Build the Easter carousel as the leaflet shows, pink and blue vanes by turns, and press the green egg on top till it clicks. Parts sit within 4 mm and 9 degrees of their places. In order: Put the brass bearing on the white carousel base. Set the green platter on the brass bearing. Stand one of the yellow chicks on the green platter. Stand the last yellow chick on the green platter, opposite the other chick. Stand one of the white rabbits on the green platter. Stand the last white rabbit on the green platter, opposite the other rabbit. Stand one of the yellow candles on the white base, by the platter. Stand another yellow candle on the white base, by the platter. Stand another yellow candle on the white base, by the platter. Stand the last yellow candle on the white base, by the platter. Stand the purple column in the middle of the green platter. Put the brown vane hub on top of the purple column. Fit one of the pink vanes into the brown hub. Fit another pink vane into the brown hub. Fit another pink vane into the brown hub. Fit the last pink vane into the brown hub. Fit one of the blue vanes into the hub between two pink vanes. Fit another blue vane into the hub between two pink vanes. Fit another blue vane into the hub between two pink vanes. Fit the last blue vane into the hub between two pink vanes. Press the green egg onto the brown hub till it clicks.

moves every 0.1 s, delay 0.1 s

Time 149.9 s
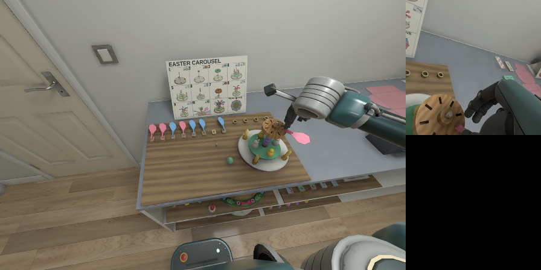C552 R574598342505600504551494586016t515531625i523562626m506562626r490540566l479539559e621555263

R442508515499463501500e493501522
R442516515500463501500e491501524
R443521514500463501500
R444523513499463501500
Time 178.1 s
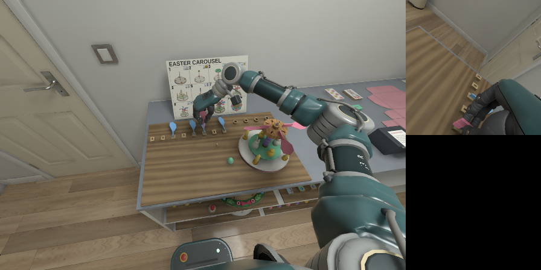C552 R503615360498600501401498485000t515538624i523554625m506552626r490542557l478541552e583571310

R563480497500500500500
R563481497
R563482496500501501500
R562483495
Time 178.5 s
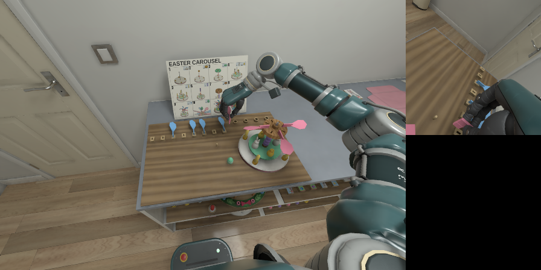C552 R533607359497600502401497486000t515538624i523554625m506552626r490542557l478541552e601566296

R563484494e522489477
R562484494e518488480
R560486494t499507498e515491481
R547494494500500500500
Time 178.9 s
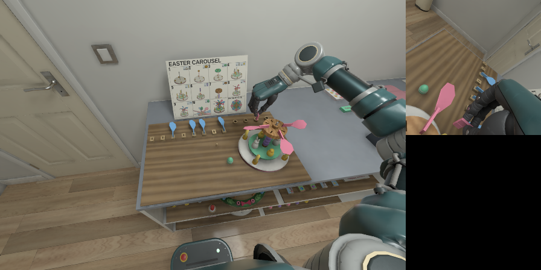C552 R559600357496600502401496486000t515538624i523554625m506552626r490542557l478541552e609562287

R531503495
R514505497
R504502499
hold
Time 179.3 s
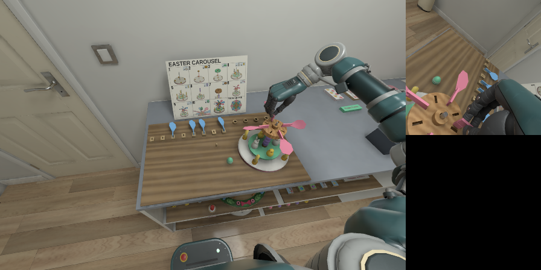C552 R568602356496600502401496486000t515538624i523554625m506552626r490542557l478541552e611562284

hold
R501499499501498501500
R502500500502496502500
R501501500502497502500
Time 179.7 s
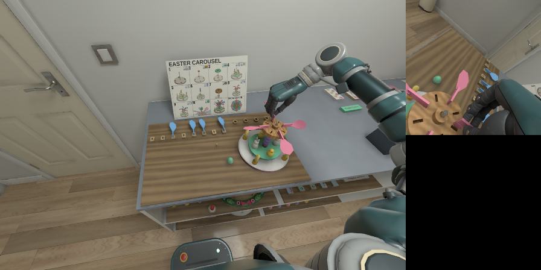C552 R568602356495600503401495484000t515538624i523554625m506552626r490542557l478541552e611562284

hold
R499499498
hold
hold
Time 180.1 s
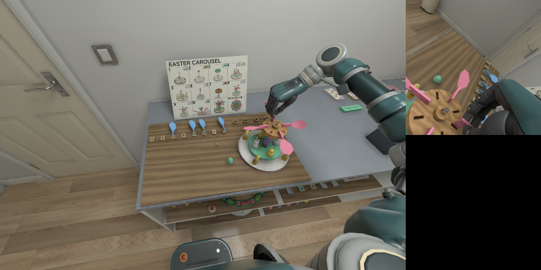C552 R569602357493600504402494483000t515538624i523554625m506552626r490542557l478541552e611562284

hold
R499500499
R499501499
R499502499499499500500
R499504498
R499504499
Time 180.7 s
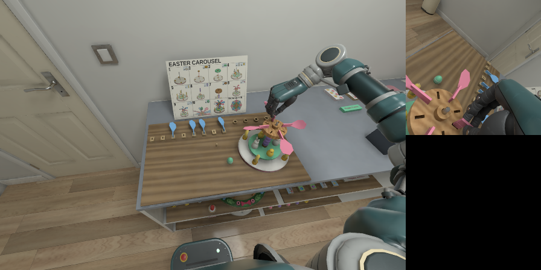C552 R569603357493600503402494482000t515538624i523554625m506552626r490542557l478541552e610563284

R499503499
R499502499t498507498m500497499
R499504498
R499505498
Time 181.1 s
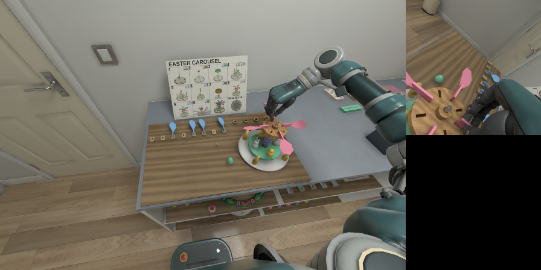C552 R569605357493600503402494482000t514538624i523554625m507553626r490542557l478541552e610563284

R499505498
R499503499
hold
R499500499
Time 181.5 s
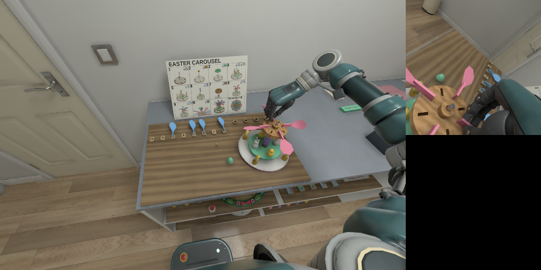C552 R569606357493600503402494482000t514538624i523554625m507553626r490542557l478541552e610564284

hold
Rt499506498m499496498
R499499498t500503499i500499500m500498499
Rt500499500i500501500m500501500
Rt500499500i500501500
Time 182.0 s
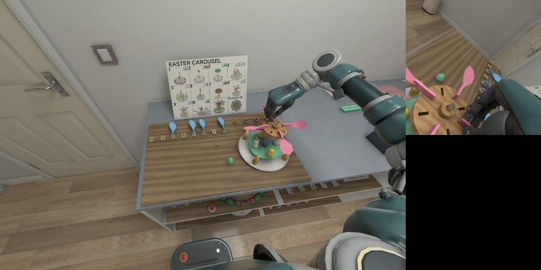C552 R569606357493600503402494482001t514537624i524554625m507553626r490542557l478541552e610564284

Rt500498500i500502500m500502500
Rt500498500i500503500m500502500
Rt500496500i500504500m500504500
Rt500495500i500505500m500509499r500499504l500499502
